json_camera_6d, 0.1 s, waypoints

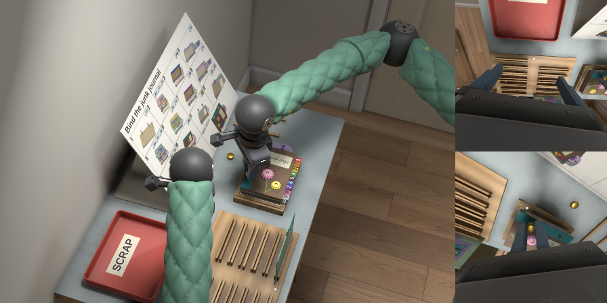R 54 48 1833, -3 63 78, -38 -73 57, 17. L -75 166 1615, -3 63 78, 48 -67 56, 110. Base. Camera 1524, 3 -63 -78
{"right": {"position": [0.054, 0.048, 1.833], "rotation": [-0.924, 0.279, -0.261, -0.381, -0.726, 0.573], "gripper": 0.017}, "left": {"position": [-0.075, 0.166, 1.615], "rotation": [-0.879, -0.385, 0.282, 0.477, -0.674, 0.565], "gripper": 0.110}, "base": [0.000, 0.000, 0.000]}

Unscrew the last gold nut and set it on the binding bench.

{"right": {"position": [0.017, 0.036, 1.832], "rotation": [-0.928, -0.308, 0.208, 0.370, -0.714, 0.594], "gripper": 0.000}, "left": {"position": [-0.074, 0.166, 1.615], "rotation": [-0.879, -0.386, 0.281, 0.477, -0.673, 0.565], "gripper": 0.110}, "base": [0.000, 0.000, 0.000]}
